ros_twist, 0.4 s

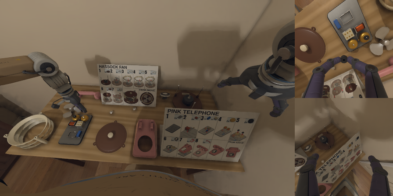R 323 -270 1220, 37 -37 -85, -71 -71 0, 126, tips 0 -74 146, 0 74 147. L 403 423 942, 0 0 -100, 45 89 0, 13, tips 0 16 145, 0 -14 146. Base. Camera 93 8 1461, 64 6 -77, 9 -100 0

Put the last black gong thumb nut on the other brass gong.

right_twist: {linear: {x: 0.000, y: 0.000, z: 0.000}, angular: {x: 0.00, y: 0.00, z: 0.00}}
right_gripper: {position: 0.126}
right_thumb: {thumb_x: 0.000, thumb_y: 0.000, thumb_z: 0.000}
right_index: {index_x: 0.000, index_y: 0.000, index_z: 0.000}
left_twist: {linear: {x: -0.003, y: 0.029, z: -0.025}, angular: {x: -0.01, y: 0.01, z: 1.41}}
left_gripper: {position: 0.000}
left_thumb: {thumb_x: 0.000, thumb_y: 0.000, thumb_z: 0.000}
left_index: {index_x: 0.000, index_y: 0.000, index_z: 0.000}
cmd_vel: {linear: {x: 0.000, y: 0.000}, angular: {z: 0.000}}
